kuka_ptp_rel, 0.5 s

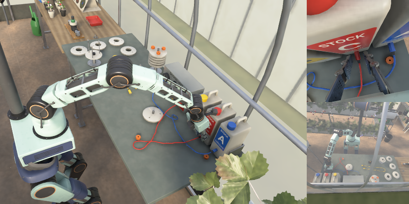R joints 36 51 13 74 1 35 -30, 679 -285 61, 40 0 -92, 0 -100 1, 36. Torso joints 365. Base. Camera -19 -807 1015, 43 59 -68, 86 -49 11

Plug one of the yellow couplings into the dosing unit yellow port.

PTP_REL {A1 -0.62, A2 -4.84, A3 -1.17, A4 5.13, A5 0.56, A6 -1.00, A7 3.08}
GRIP(36.2)
